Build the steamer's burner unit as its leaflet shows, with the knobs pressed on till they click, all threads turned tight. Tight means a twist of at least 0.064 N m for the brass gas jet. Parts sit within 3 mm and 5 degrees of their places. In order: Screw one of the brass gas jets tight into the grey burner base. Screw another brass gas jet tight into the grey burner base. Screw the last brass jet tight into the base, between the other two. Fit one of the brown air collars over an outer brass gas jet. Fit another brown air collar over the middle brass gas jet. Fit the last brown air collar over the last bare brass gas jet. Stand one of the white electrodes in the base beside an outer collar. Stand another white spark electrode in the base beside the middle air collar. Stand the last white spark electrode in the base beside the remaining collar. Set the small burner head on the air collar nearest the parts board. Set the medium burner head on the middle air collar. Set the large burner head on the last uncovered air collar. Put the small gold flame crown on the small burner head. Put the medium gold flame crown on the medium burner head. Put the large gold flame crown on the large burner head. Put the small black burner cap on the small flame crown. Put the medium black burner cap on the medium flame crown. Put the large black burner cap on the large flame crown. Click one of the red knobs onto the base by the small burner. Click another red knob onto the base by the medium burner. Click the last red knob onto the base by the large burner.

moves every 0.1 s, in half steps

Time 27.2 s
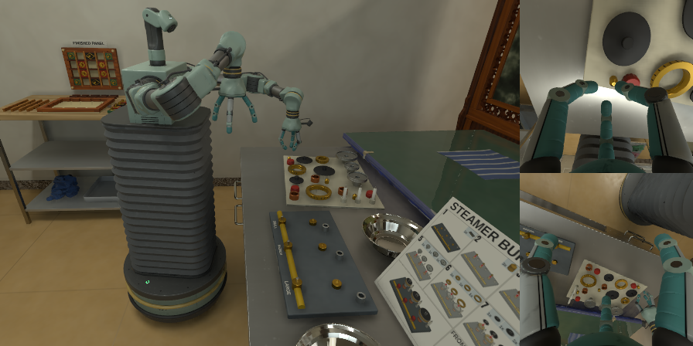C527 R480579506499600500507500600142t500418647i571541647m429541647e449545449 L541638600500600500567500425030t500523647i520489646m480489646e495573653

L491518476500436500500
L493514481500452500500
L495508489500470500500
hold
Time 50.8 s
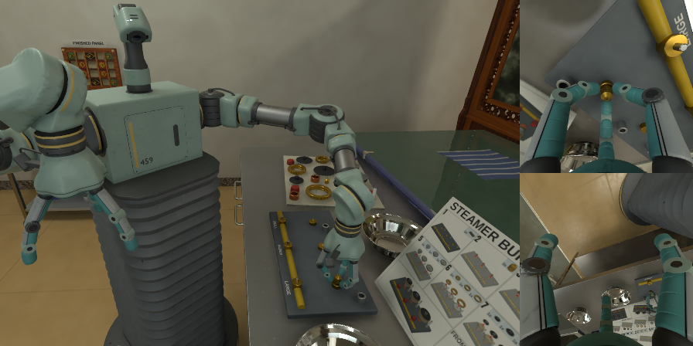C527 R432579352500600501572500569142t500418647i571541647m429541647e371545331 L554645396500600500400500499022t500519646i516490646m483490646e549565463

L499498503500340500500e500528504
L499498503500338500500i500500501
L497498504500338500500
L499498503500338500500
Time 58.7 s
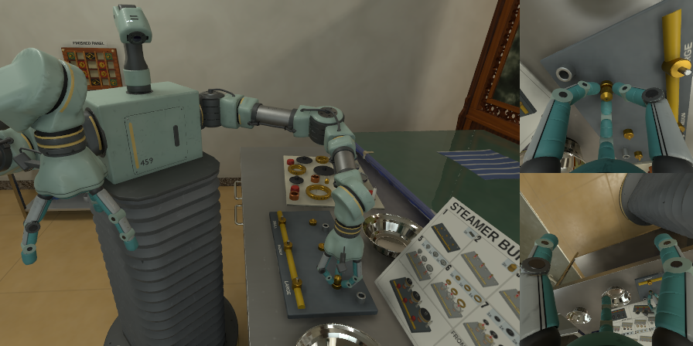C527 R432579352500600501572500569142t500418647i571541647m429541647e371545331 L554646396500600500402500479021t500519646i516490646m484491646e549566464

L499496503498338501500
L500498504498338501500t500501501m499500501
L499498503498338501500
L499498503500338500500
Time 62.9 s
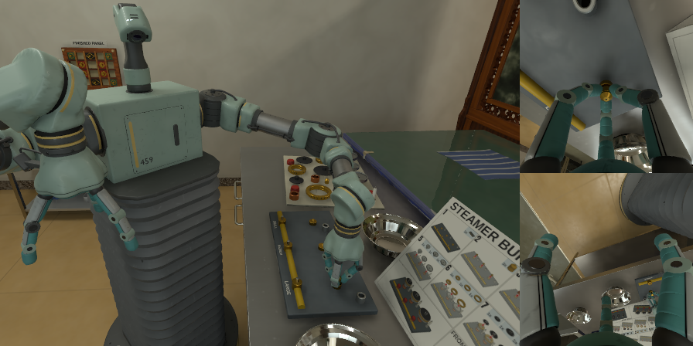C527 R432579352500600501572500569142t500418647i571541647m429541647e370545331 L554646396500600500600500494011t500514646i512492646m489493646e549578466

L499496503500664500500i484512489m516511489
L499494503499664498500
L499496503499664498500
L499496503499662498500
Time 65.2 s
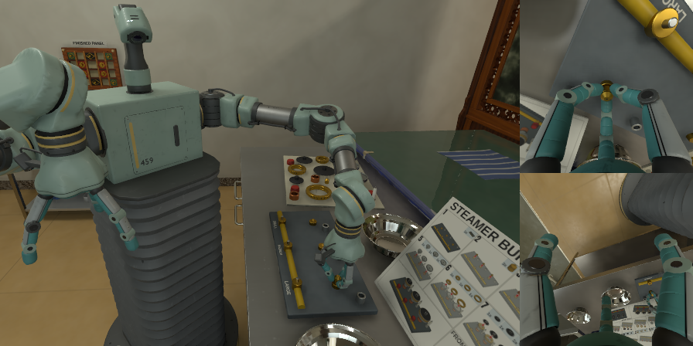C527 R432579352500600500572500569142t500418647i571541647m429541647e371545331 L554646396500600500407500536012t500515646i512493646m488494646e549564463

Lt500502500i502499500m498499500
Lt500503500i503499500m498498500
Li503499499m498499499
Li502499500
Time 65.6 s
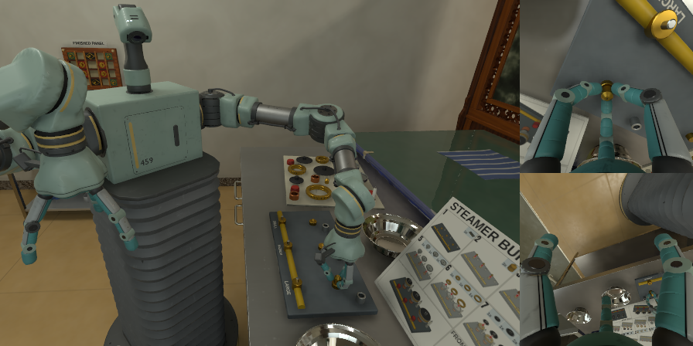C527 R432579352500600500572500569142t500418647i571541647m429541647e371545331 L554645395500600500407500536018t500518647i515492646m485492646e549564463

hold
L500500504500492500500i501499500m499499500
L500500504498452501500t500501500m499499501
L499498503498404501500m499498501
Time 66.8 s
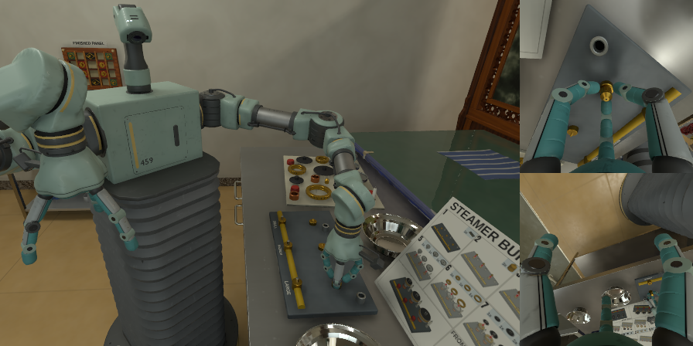C527 R432579352500600500572500569142t500418647i571541647m429541647e371545331 L554646396500600500473500404023t500520647i517490647m483490647e550569464

L499498503498336501500
L499498503498336501500
L497498504500338500500
L499498503500338500500
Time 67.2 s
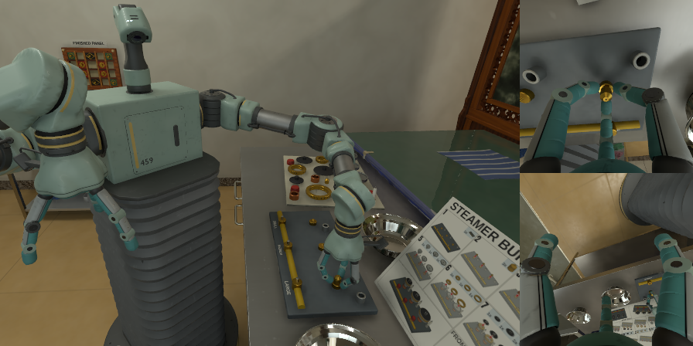C527 R432579352500600500572500569142t500418647i571541647m429541647e371545331 L555646396500600499548499412023t500520647i517490647m483490647e550573466

L499498503500338500500e495534498
L499496503500338500500
L499498503498336501500
L499498503498336501500
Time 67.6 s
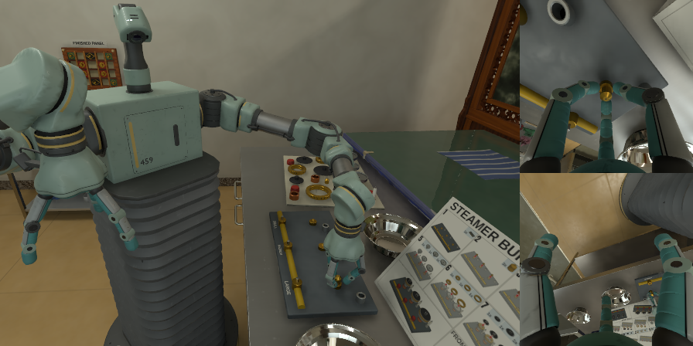C527 R432579352500600501572500569142t500418647i571541647m429541647e371545331 L554646396500600500600500490023t500520647i517490647m483490647e549577466

L499498503498336501500
L499498503501338502500
L498496501501338502500
L498498501501338502500
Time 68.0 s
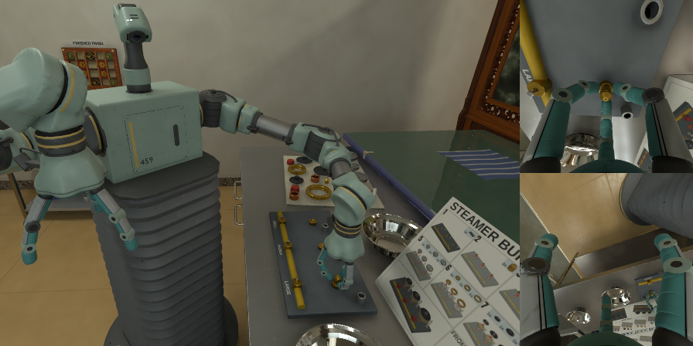C527 R432579352500600500572500569142t500418647i571541647m429541647e371545331 L554646396500600500571500570023t500520647i517490647m483490647e548582466

L498498501500338500500
L499498503500346500500
L499498503500386500500
L499498503500432500500
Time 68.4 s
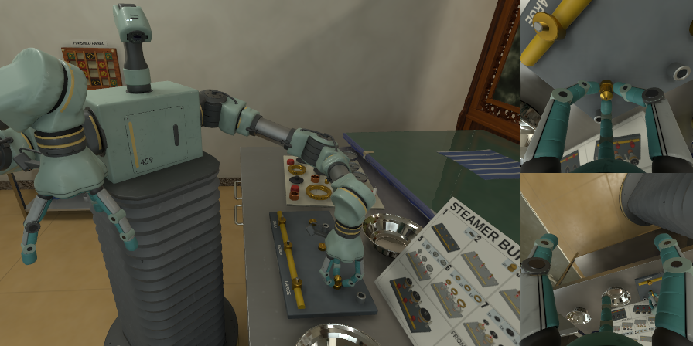C527 R432579352500600501572500569142t500418647i571541647m429541647e371545331 L554646396500600500498500600023t500520647i517490647m483490647e547587466

L499498503
hold
hold
hold
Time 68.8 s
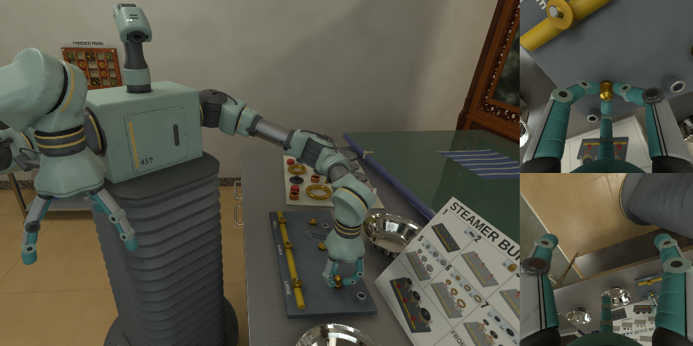C527 R432579352500600500572500569142t500418647i571541647m429541647e371545331 L554646396500600500485500599023t500520647i517490647m483490647e547588466

Lt500496500i496502500m504502500
Lt500495500i495503500m505503500
Lt500495500i495503500
Lt500499500i498501499m502501499
Lt500495497i493504496m507504496
Lt500489494i485508491m515508491
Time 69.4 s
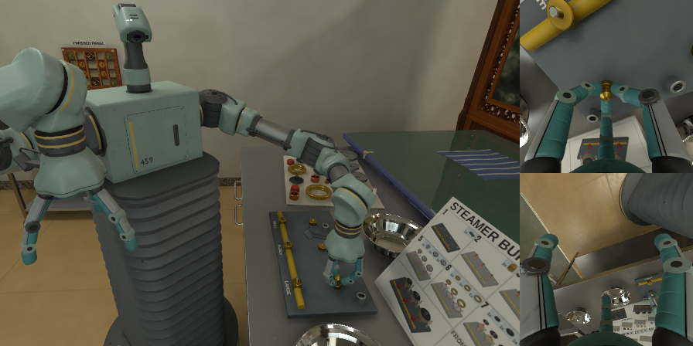C527 R432579352500600500572500569142t500418647i571541647m429541647e371545331 L554646396500600500485500599014t500516647i513492647m487493647e547588466

Lt500483491i479512486m521512486
hold
L499496503497508499500t500485492m519511487
L499496503499548498500
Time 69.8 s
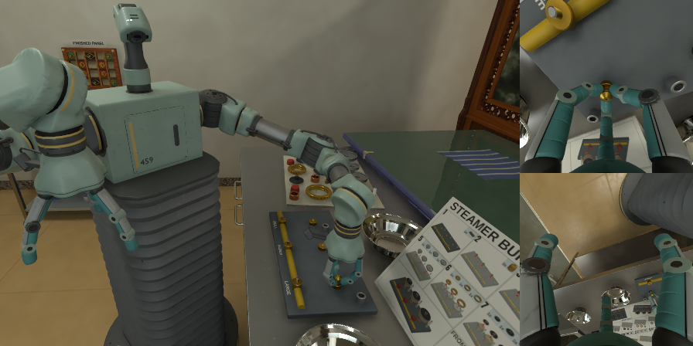C527 R432579352500600501572500569142t500418647i571541647m429541647e371545331 L554646396500600500487500599011t500514646i512493646m489494646e547588466

L499496503499594498500
L499494503500632500500
L499496503500650500500
L499496503500656500500
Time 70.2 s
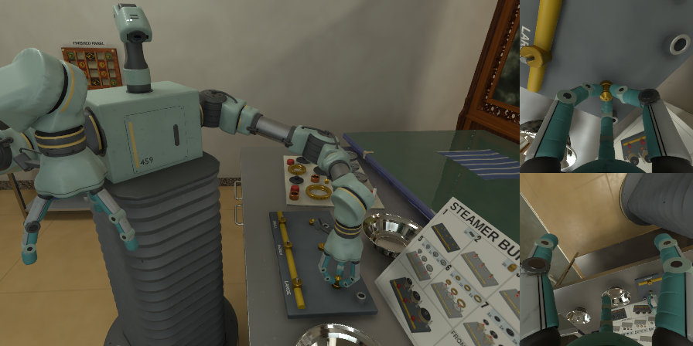C527 R432579352500600501572500569142t500418647i571541647m429541647e371545331 L554646396500600500542500591011t500514646i512493646m488494646e548584467

L499496503500658500500
L499494503500660500500
L499494503500660500500i482513487m521508487
L499496503499660498500
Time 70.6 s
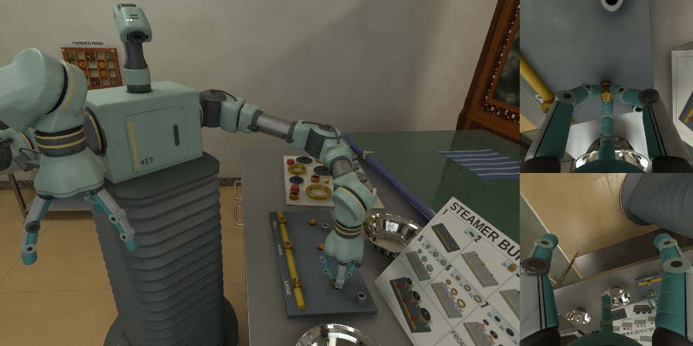C527 R432579352500600501572500569142t500418647i571541647m429541647e370545331 L554646396500600500598500518011t500514645i511492646m488495646e549579466

L499494503499660498500i483514487m521507487
L499494503499660498500
L499494503500660500500
L499496503500660500500
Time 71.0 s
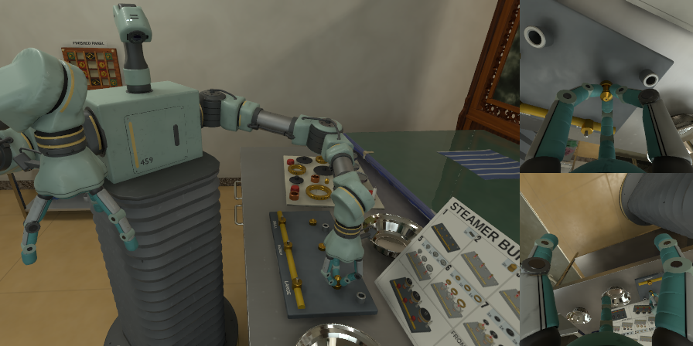C527 R432579352500600501572500569142t500418647i571541647m429541647e370545331 L554646396500600500578500437011t500514645i511492646m488495646e550574466

L499496503500660500500
L499494503499660498500
L501494502499660498500
L501494502499660498500i483515487m521506487
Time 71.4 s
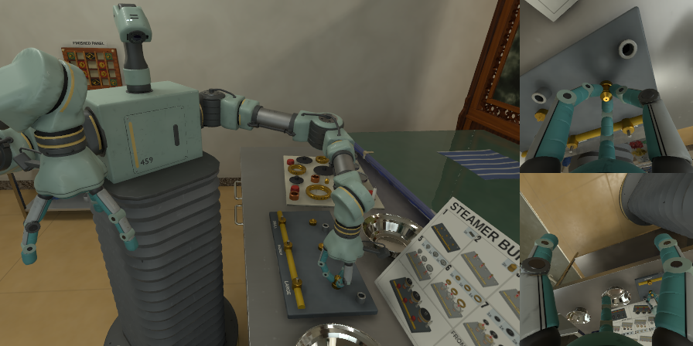C527 R432579352500600500572500569142t500418647i571541647m429541647e370545331 L554646396500600500504500400011t500514645i511492646m488495646e550570465

L501494502499660498500e498486492
L501494502499660498500
L501496502500660500500
L501494502500660500500
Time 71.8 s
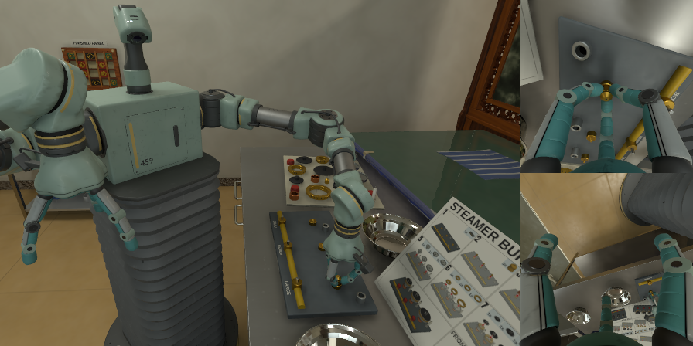C527 R432579352500600500572500569142t500418647i571541647m429541647e371545331 L554646396500600500427500432011t500514645i512493646m489494645e550568464

L501494502500660500500
L500494500499660498500
L498494501499652498500m522505488
L498494501499614498500
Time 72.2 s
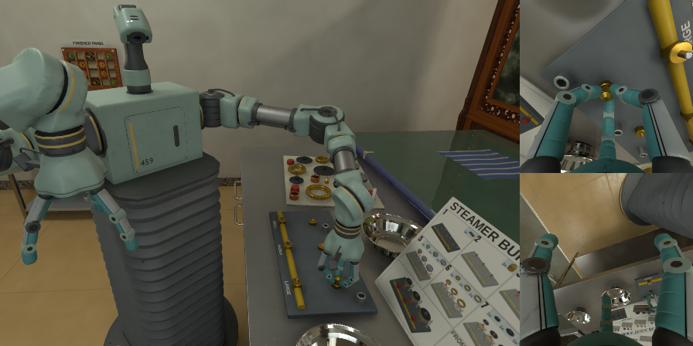C527 R432579352500600501572500569142t500418647i571541647m429541647e371545331 L554646396500600500400500508011t500514645i509490645m487498645e549565464

Li486519488m524501488
L500494500500530500500i488521488m525500488
Li489523488m524499488
hold
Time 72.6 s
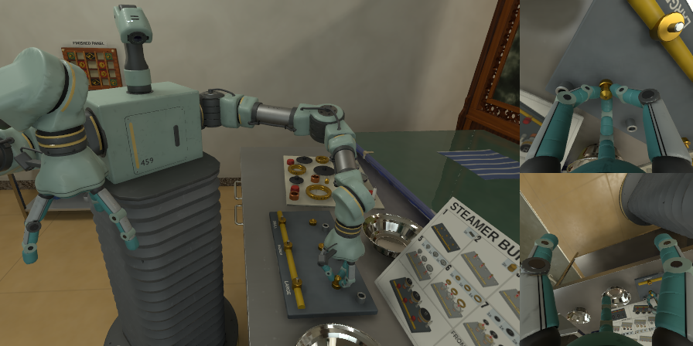C527 R433579352500600500572500569142t500418647i571541647m429541647e371545331 L555646396500600500404500528010t500514646i509489646m490496645e549564463

L496496497t499484492i488523487m519501490
Lt500488494i488515490m514502493
Lt500496498i496506498m505501498
Lt500501500i501499500m499500500
Lt500502500i502499500m498499500
Lt500503500i503499500m498498500
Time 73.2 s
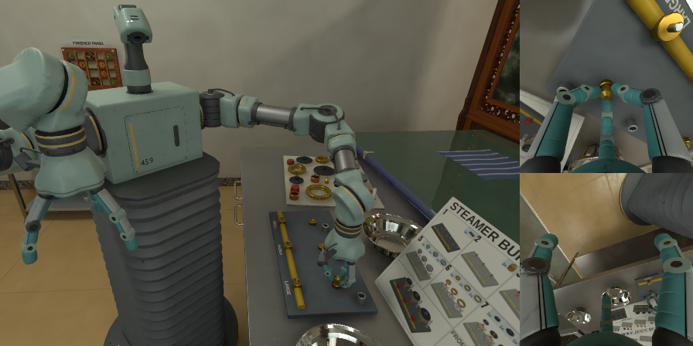C527 R432579352500600500572500569142t500418647i571541647m429541647e371545331 L555646396500600500404500529014t500517646i510488646m488495646e549564463

Lt500503499i504499500m498497499
L496498502t500506500i507499501m494495500
Lt500504500i507500500m493494500
Lm494495501
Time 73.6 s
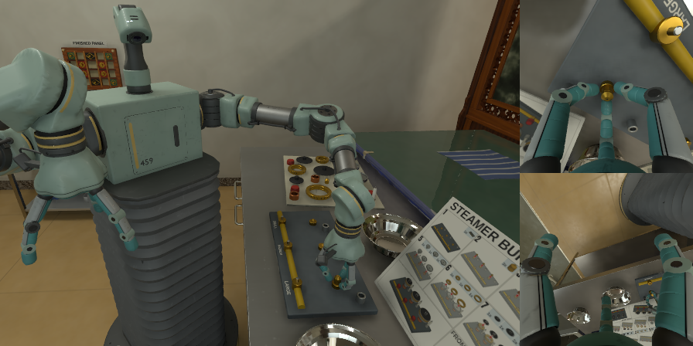C527 R432579352500600501572500569142t500418647i571541647m429541647e371545331 L554646395500600500404500528026t500522646i516488646m483490646e549564463

Li503500500m497498501
L499494503
L499470503i501500501
L499444507500496500500
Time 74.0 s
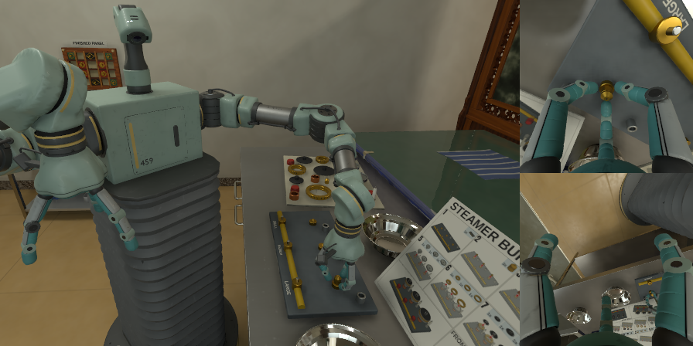C527 R432579352500600500572500569142t500418647i571541647m429541647e371545331 L554646396500600500404500528030t500523646i519488646m479488646e549564463

L503422530500482500500
L508416558500464500500
L515438601500438500500
L518464637500414500500
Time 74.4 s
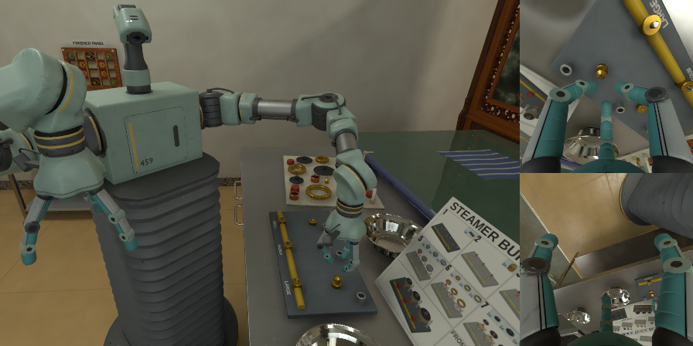C527 R432579352500600501572500569142t500418647i571541647m429541647e371545331 L555634402500600500401500513030t500523646i520488647m480488646e551556471

L523490662500398500500
L524502672500392500500
L524508674499390503500
L522510673499388503500
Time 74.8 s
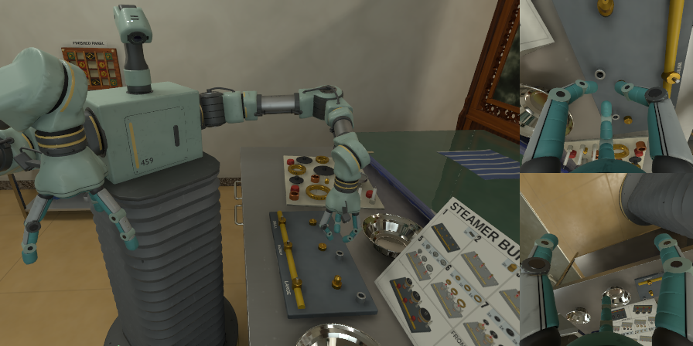C527 R432579352500600501572500569142t500418647i571541647m429541647e371545331 L559633424501600500406501466030t500523646i520488647m480488646e554557497

L522510673501386502500
L522510673501386502500
L523508675501388502500
L523508675500388500500
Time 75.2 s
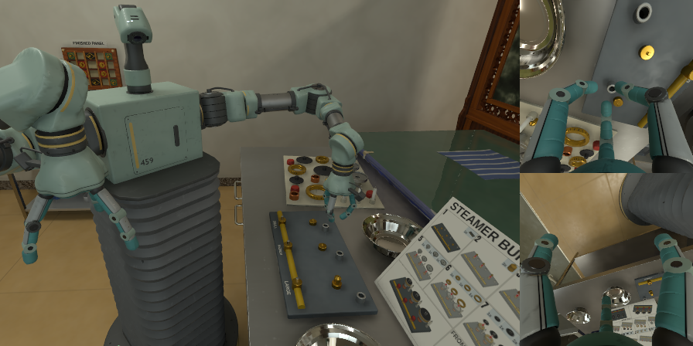C527 R433579352500600501572500569142t500418647i571541647m429541647e371545331 L564635454500600499449499414030t500523646i520488647m480488646e550561523

L523508675502388499500
L522510673502388499500
L522510673501388502500
L524508672501388502500
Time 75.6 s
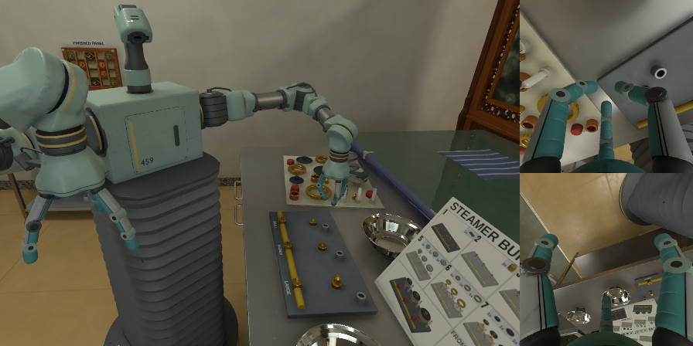C527 R433579353500600500572500569142t500418647i571541647m429541647e371545331 L567637478500600499499499400030t500523646i520488647m480488646e539565546

L524508674501388502500
L522508673500388500500
L522508669502392499500
L520508661502396499500
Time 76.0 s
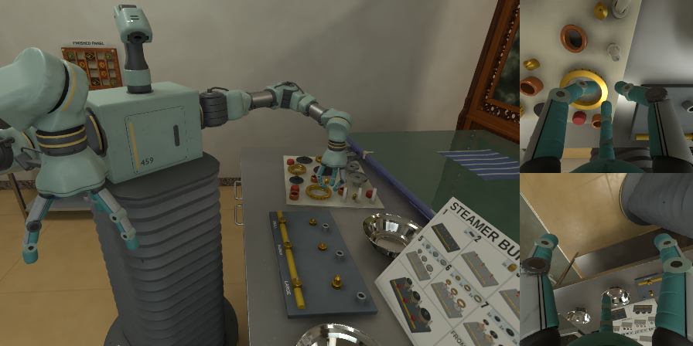C527 R433579353500600500572500569142t500418647i571541647m429541647e371545331 L572639508500600499562499422030t500523646i520488647m480488646e526567561

L518508646502406499500
L515506630500416500500e451512536
L513504611500428500500e462516527
L510506592500440500500
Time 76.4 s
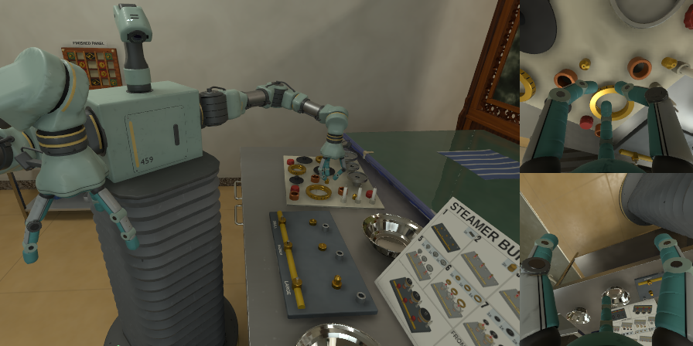C527 R433578353500600500572500569142t500418647i571541647m429541647e371545331 L575640530500600499592500460030t500523646i520488647m480488646e517569569

L507508572500454500500
L504510551502468499500
L501506530502480499500
L499502516
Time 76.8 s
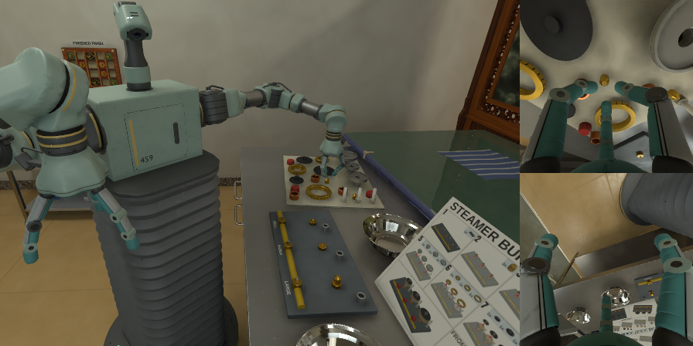C527 R433579353500600500572500569142t500418647i571541647m429541647e371545331 L576641539500600499598500479030t500523646i520488647m480488646e514570570

hold
hold
hold
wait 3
L498496496
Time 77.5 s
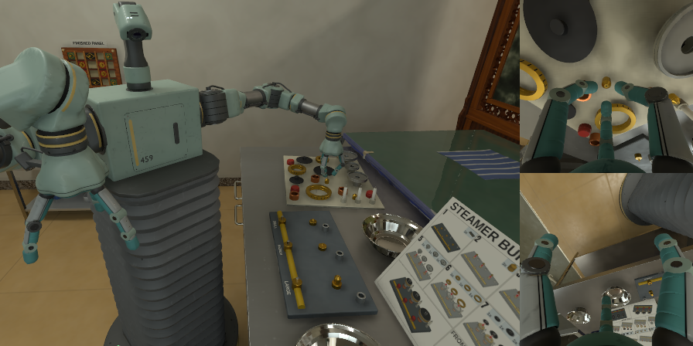C527 R433579353500600500572500569142t500418647i571541647m429541647e371545331 L576642540500600500598500482030t500523646i520488647m480488646e514570571

hold
hold
L496496497
hold
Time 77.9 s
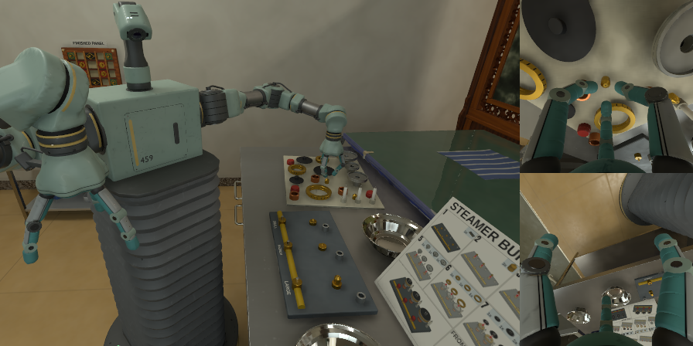C527 R433579353500600500572500569142t500418647i571541647m429541647e371545331 L577642540500600500598500482030t500523646i520488647m480488646e514570570

hold
hold
L496518502
L496540502
L496552502
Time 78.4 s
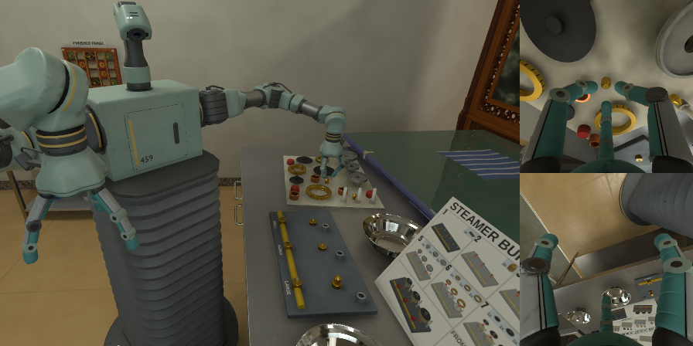C527 R433579353500600500572500569142t500418647i571541647m429541647e371545331 L576643540500600500598500482030t500523646i520488647m480488646e514570570

L498548501
L496532502
hold
hold
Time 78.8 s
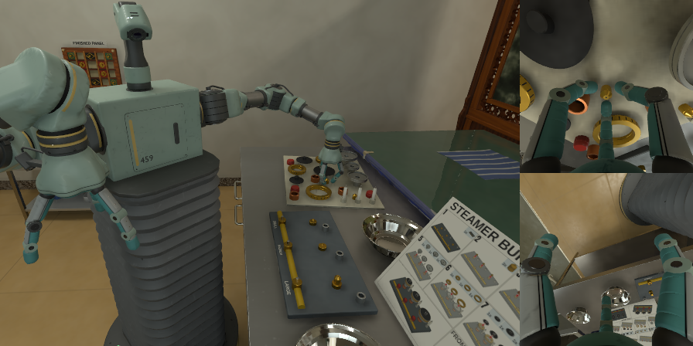C527 R433579353500600500572500569142t500418647i571541647m429541647e371545331 L576651540500600500598500482030t500523646i520488647m480488646e515571569

L497500499
hold
hold
Lt500497500i496503499m503502500
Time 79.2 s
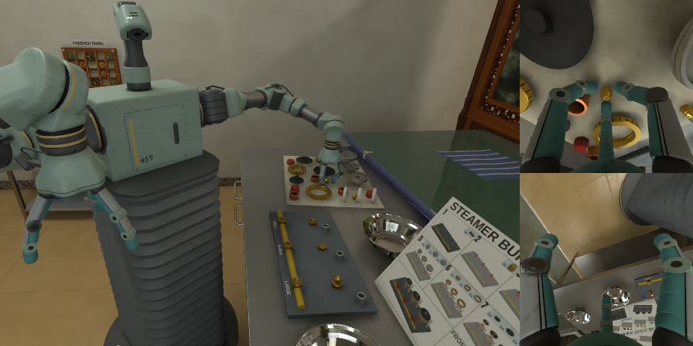C527 R433579353500600500572500569142t500418647i571541647m429541647e371545331 L576651540500600500598500482030t500523646i520488647m480488646e515571569

Lt500490500i495504499m510506500
Li495503500
Lt500496500i496502500m505503500
Lt500497500i496502500m503502499
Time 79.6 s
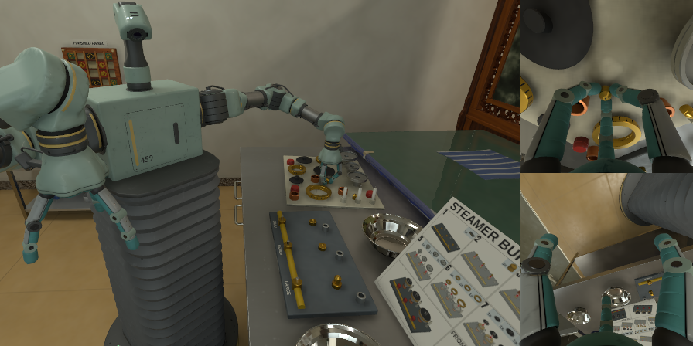C527 R433579353500600500572500569142t500418647i571541647m429541647e371545331 L576651540500600500598500482015t500515646i515491647m487492647e515571569

Lt500498499i497502498m504502498
L498496501t500492496i491505495m511506494
Lt500489494i487508492m515509491
L498492501t500490495m514508492
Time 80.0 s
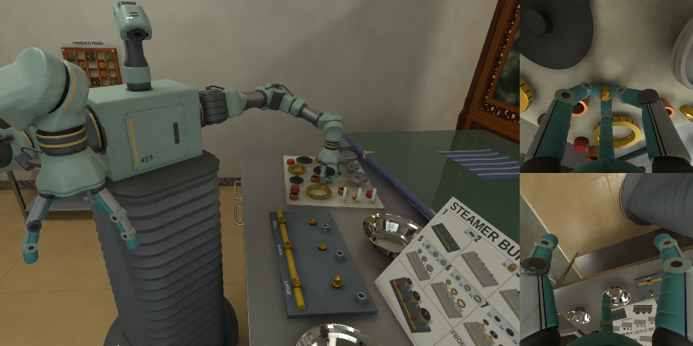C527 R433579353500600500572500569142t500418647i571541647m429541647e371545331 L576651540500600500598500482012t500513646i514492646m488493646e515571569

L497470499m513508493
L495446494500496500500i487507493e495498504
L485432463500478500500m512507493
L472436427500458500500
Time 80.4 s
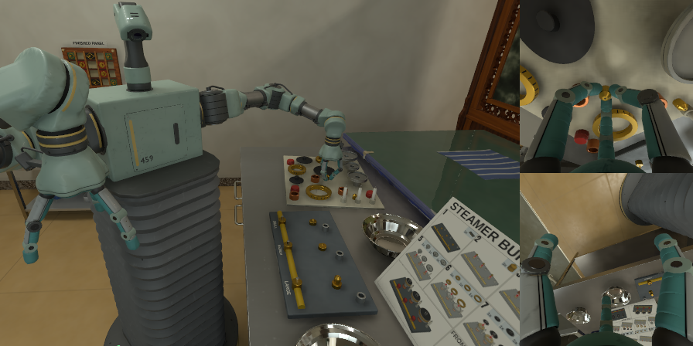C527 R433579353500600500572500569142t500418647i571541647m429541647e371545331 L576646539500600500599500485012t500513646i514493646m489494646e514571570

L458452387500434500500i486507492m513508492
L450470360500418500500i487506493m512507493
L445482345500408500500t500490495i485507492m514508492e552502460
L441488338500402500500t500488494i484509490m515509490
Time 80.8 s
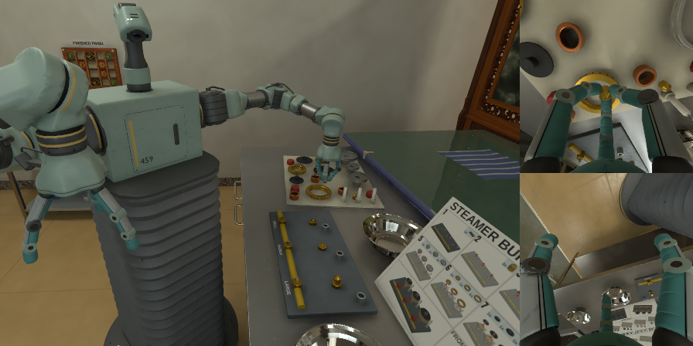C527 R433579353500600500572500569142t500418647i571541647m429541647e371545331 L569640519500600500597499523011t500513646i514492646m489494646e518570567

L440490336498400501500t500487493i482510489m517510489
L439492337498400501500
L440492340498402501500
L443492346498404501500
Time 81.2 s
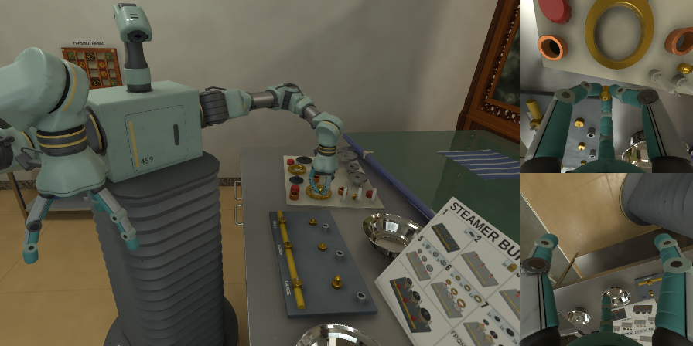C527 R433579353500600500572500569142t500418647i571541647m429541647e371545331 L562639497501600500577499564011t500513645i514493646m489494646e531567556

L446494357498412501500
L449494374498422501500
L457494394498434501500e558472402
L465494411498444501500
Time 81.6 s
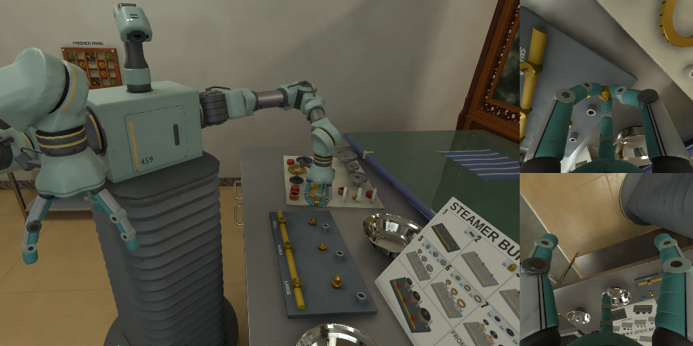C527 R433579352500600500572500569142t500418647i571541647m429541647e371545331 L553639473500600501537499593011t500513645i514493646m489494646e543562540

L473494433498456501500
L481494449498468501500
L486496471t500489495i484508492m514508492
Lt500491496i487506493m511507494
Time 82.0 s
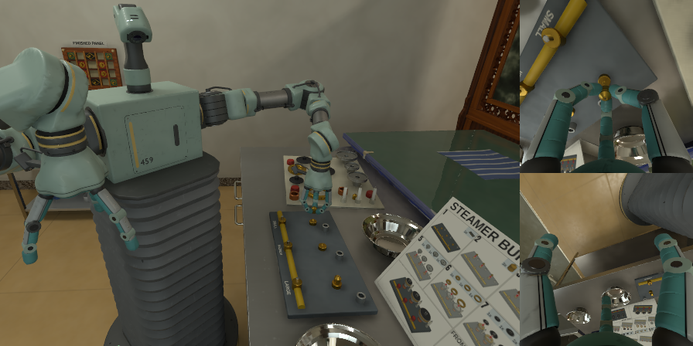C527 R433579352500600500572500569142t500418647i571541647m429541647e371545331 L549638463500600500517500599011t500513645i514493646m489494646e547560531

L496498495
hold
Li487507493m512507493
hold
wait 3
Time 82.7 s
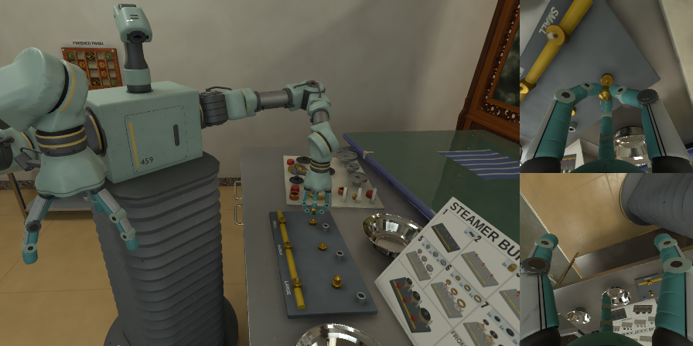C527 R433579352500600500572500569142t500418647i571541647m429541647e371545331 L549638463500600500516500599011t500513646i514492646m489494646e547560531

L499498503
L499498503500498500500
hold
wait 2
L501512502
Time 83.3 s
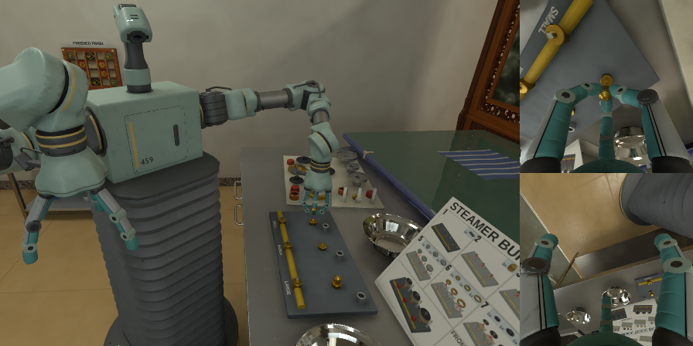C527 R433579352500600500572500569142t500418647i571541647m429541647e371545331 L549638463500600500515500599011t500513646i514492646m489494646e547560531

L502526504
L502536504
L499536503
L498524501
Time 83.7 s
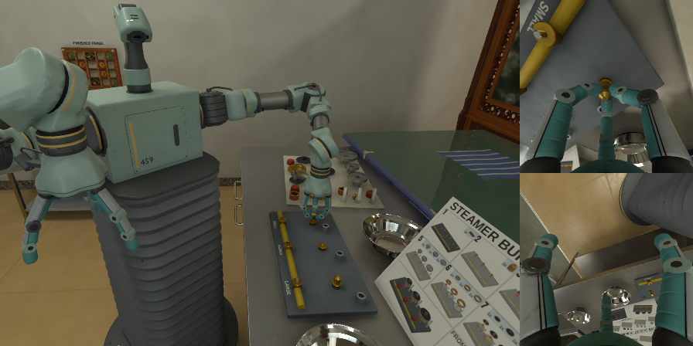C527 R433579352500600500572500569142t500418647i571541647m429541647e371545331 L550643463500600500515500599011t500513646i514492646m489494646e548561530

hold
hold
L498498501
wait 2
L498498501500548500500
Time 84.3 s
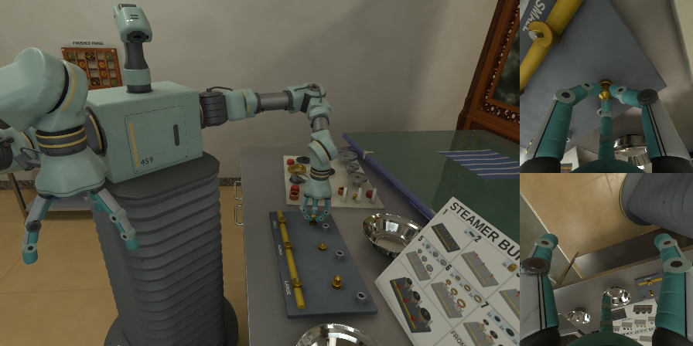C527 R433579352500600500572500569142t500418647i571541647m429541647e371545331 L550645463500600500515500599011t500513646i514492646m489494646e548562530

L497498499499598498500m512506493e503488492
L497498499499638498500
L497498499499654498500
L497498499502660499500t500489495i486509492m514507492
